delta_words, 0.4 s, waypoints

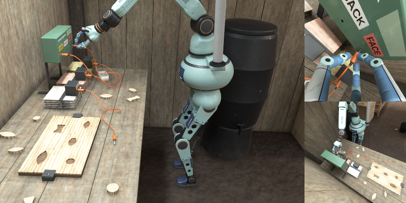R -402 484 1581, -77 63 10, -20 -39 90, 17, tips 0 -21 148, 11 6 149, -13 11 149. Base. Camera 1529, 2 47 88, 100 -3 0

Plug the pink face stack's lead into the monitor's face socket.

R right 12 down 3 tipaway 0 close 1t500498500i497498499m500500500 B500500500
